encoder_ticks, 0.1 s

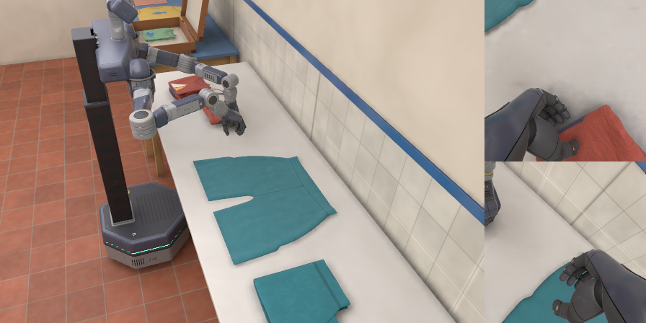R joints 94 90 -88 110 83 -56 12, 437 -383 163, 0 0 -100, 100 10 0, 31, tips 15 24 124, 21 70 125, 4 70 125, -13 70 122, -27 72 110. L joints -14 72 -72 43 66 -87 -35, 502 -75 27, 0 57 -82, 1 82 57, 35, tips 15 -22 124, 20 -72 125, 4 -71 125, -12 -73 121, -27 -75 109. Torso joints 542. Base. Camera -56 -1881 1226, 27 74 -62, 94 -33 1
3116,3066,1052,3295,2993,1410,2187,31,15,24,124,21,70,125,4,70,125,-13,70,122,-27,72,110,1886,2865,1225,2542,2801,1063,1648,35,15,-22,124,20,-72,125,4,-71,125,-12,-73,121,-27,-75,109,542,0,0,2048

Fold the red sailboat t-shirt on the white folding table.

3116,3067,1052,3295,2994,1410,2186,32,15,23,124,21,70,125,4,70,125,-13,70,121,-27,72,110,1888,2866,1220,2541,2803,1060,1645,28,15,-28,123,21,-70,125,4,-69,124,-12,-70,121,-27,-73,109,542,0,0,2048
